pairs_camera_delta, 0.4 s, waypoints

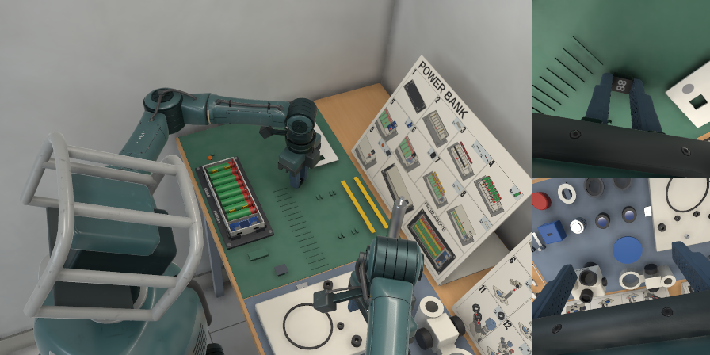R 162 243 917, 1 65 76, -36 -71 61, 110. L 78 3 1457, 1 65 76, 58 -62 52, 22. Base. Camera 1125, -1 -65 -76

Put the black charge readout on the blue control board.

L: position x=-1 y=-6 z=-8 rotation rx=+0.0 ry=+0.0 rz=-0.1 grip=-10 | base forward=+0 left=+0 turn_left=+0.0
